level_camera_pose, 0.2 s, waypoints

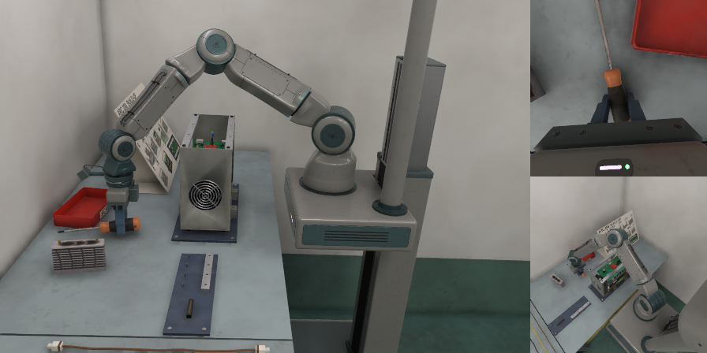R -341 614 1115, 0 100 0, -11 0 99, 31. Base. Camera 639, 2 38 93, 100 -6 0
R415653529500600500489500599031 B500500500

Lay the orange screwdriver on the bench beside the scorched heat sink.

R416653525500600500490500600026
